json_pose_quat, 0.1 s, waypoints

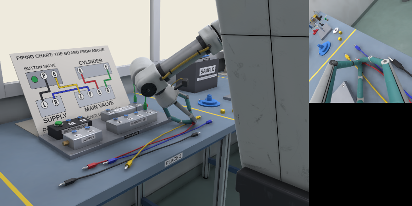R 571 -496 820, -12 -71 -69, -27 70 -67, 0, tips 0 -2 194, 9 -2 196, -7 3 197. Base. Camera -70 268 1187, 71 -64 -29, -67 -75 1
{"arm": {"position": [0.571, -0.496, 0.820], "rotation": [0.109, 0.101, -0.915, 0.376], "gripper": 0.000, "thumb": [0.000, -0.002, 0.194], "index": [0.009, -0.002, 0.196], "middle": [-0.007, 0.003, 0.197]}, "base": [0.000, 0.000, 0.000]}

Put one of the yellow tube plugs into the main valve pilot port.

{"arm": {"position": [0.571, -0.497, 0.817], "gripper": 0.012, "thumb": [0.000, 0.006, 0.191], "index": [-0.014, -0.008, 0.186], "middle": [0.014, -0.008, 0.186]}, "base": [0.000, -0.001, 0.000]}
